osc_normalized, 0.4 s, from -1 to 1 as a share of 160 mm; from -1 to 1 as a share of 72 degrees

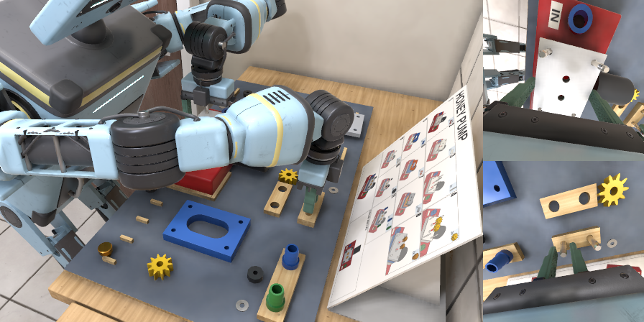R 598 10 60, -1 0 -100, -1 100 0, 25. L 312 124 104, 1 0 -100, 100 2 1, 103. Base. Camera 685 -585 626, -30 73 -62, 92 39 1

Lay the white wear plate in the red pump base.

[0.000, 0.000, 0.000, 0.000, 0.000, 0.000, 0.54, -0.005, -0.002, -0.047, 0.000, 0.000, 0.000, -0.80, 0.000, 0.000, 0.000]
